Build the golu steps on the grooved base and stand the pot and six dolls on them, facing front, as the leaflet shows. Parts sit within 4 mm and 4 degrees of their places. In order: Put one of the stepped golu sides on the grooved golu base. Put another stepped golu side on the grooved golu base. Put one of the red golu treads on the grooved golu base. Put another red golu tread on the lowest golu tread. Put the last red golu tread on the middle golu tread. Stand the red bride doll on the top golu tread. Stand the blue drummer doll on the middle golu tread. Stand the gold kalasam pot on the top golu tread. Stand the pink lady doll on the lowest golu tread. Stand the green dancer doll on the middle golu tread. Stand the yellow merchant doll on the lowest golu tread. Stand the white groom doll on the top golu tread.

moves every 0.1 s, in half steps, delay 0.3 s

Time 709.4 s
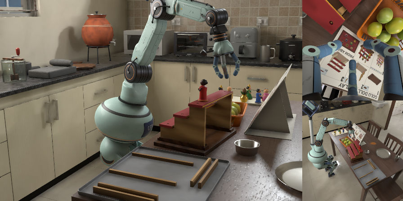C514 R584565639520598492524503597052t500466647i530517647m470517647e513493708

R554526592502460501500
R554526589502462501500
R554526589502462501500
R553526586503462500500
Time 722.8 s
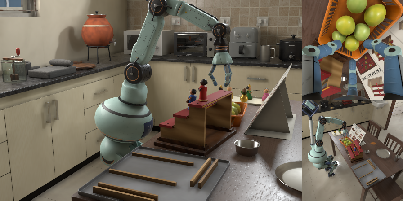C514 R586582679506599490597492476052t500466647i530517646m471517647e509489721

R546520593496474492500
R547520592496474492500
R545518590496476492500
R545518590496476492500
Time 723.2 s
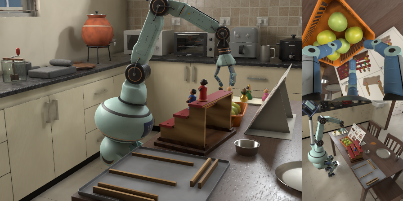C514 R597587699514598489599485496052t500466647i530517646m471517647e511489723

R547520592496476492500
R545520590498478493500
R545518590496480495500
R545518590495482494500
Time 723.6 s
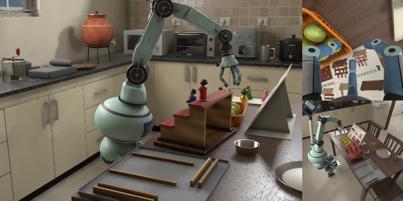C514 R607591719522597488597480515052t500466647i530517646m471517647e517491726

R545520590495482494500
R545520590496484495500
R543518586496486495500
R537516572498490496500
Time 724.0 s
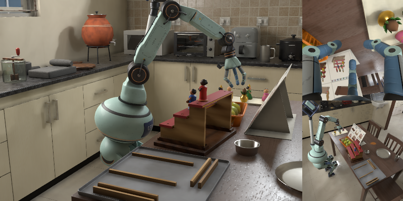C514 R617595739527595487593478530052t500466647i530517646m471517647e526496732

R529512556498492496500
R515506531
hold
hold
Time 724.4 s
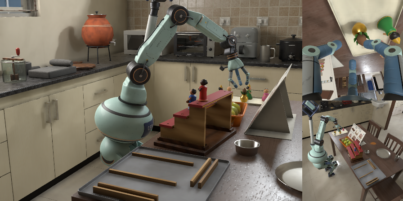C514 R627599757531594487589476539052t500466647i530517646m471517647e535502739

hold
R505520496t500505500i496498500m505497500
R511538495
R514542495t500505500i496498500m505497500
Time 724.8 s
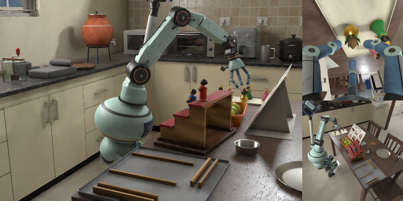C514 R628599759532594487588475540052t500466647i530517646m471517647e535502740

R511534495500498500500t500505500i496498500m505497500
R507524498t500505500i496498500m505497500
R504518498500500500500t500505500i496498500m505497500
Rt500505500i496498500m505497500
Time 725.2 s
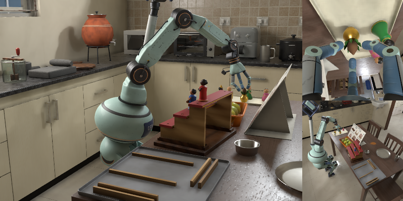C514 R630606758532594487588476540041t500471647i526515646m476514647e539506740

Rt500505500i496498500m505497500
R500500500t500505500i496498500m501499499
Rt500505500i496498500
Rt500501499i496498500
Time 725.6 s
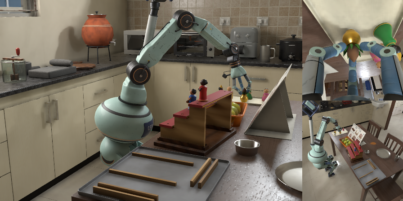C514 R631609758532594487588476541029t500478647i521512646m481511647e540507740

Rt500501499i499499499m502499499
Rt500505498i496497498m507496498
Rt500508497i494495496m510495496
hold
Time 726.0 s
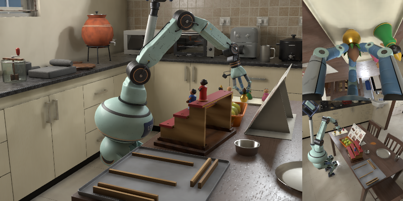C514 R631609758532594487588476541025t500481647i518511647m481510647e540507740

Rt500506498i493496497
hold
Ri492496497
Rt500506497
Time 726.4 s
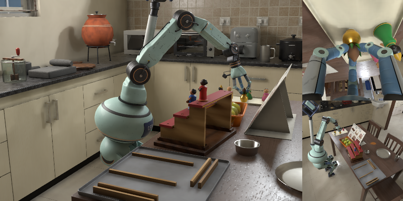C514 R631610758532594487588476541022t500482646i518510646m483510646e540507740

hold
R500496497
R495476486t500507497i492495496m508495496
R487454471
R476450445i491495496m508494496
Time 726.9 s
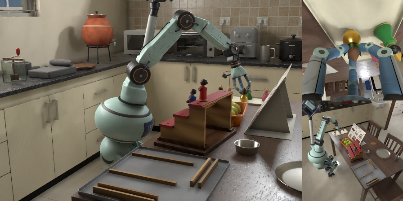C514 R631609758532594487588476541022t500482646i518510646m484510646e540507740

R465454422t500508497i490495496m509494496
R462458413502502501500i489494495m510493495
R461460412
R460460409499502502500i490494495m510494495
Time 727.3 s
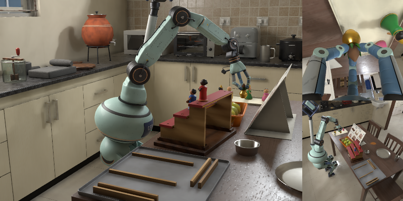C514 R626599746532594488588475541022t500483646i517510646m483509646e532499734

R460462409499504502500
R462462410
R462462413500502503500
R462462410
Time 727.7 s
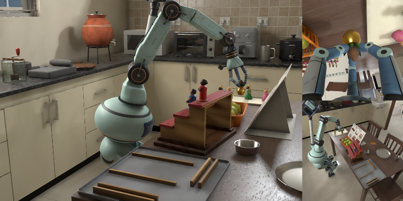C514 R617591726532594488589475539022t500482646i517510646m483509646e520493727

R460462409499504502500
R459462408
R461462412499502502500
R460462409500504503500
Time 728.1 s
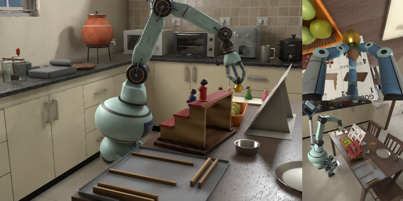C514 R608583706531594488590476537022t500482646i517510646m484509646e510489724

R462464410
R462462410
R461460407500504500500
R460462409
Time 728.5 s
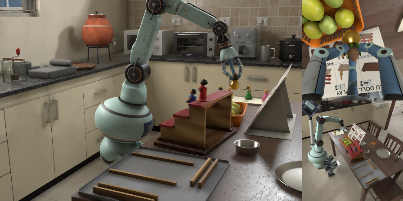C514 R599575687529595488591476535022t500482646i517510646m484509646e504487723

R460462409499504502500
R461464412
R460462409500504503500
R462464410
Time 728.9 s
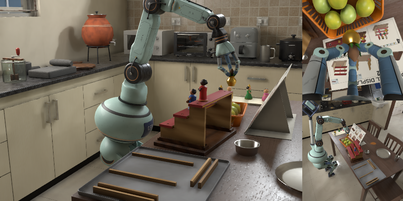C514 R591566667529595488591476533022t500482646i517510646m484509646e503487722

R460464409
R459468408499502502500
R459474408499504502500
R459482403
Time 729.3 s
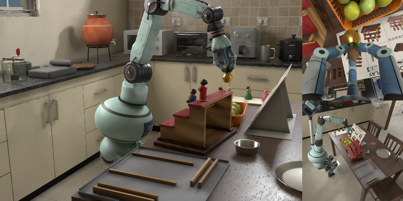C514 R582558647528595489592476531022t500482646i517510646m484509646e505488717

R459490403500504500500
R458498405
R458504405499502502500
R458508402499502502500
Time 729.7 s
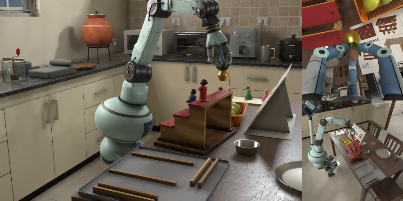C514 R573554626528595488593477529022t500482646i517510646m484509646e509492706

R460510406500502500500
R460514409500502500500
R463516418
R474522441
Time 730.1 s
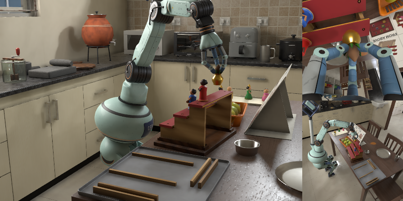C514 R563555605527596489593477528022t500482646i517510646m484509646e510499691

R484526461499502502500
R493518482
hold
R499498502498500499500
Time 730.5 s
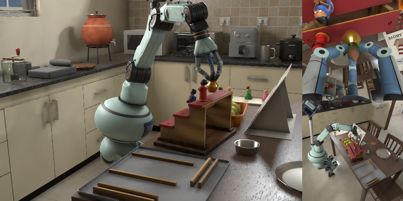C514 R557560591526596489594477527022t500482647i517510646m484509646e510506679

hold
Rt500509496i489495495m509494496
R500500500
R502504501501500496500
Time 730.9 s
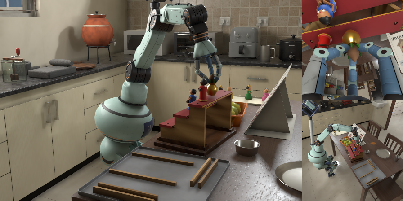C514 R557561590527596488594477527022t500482646i517510646m484509646e510506679

R503508500500500493500
R502508501
R502508501501498498500
R500506500
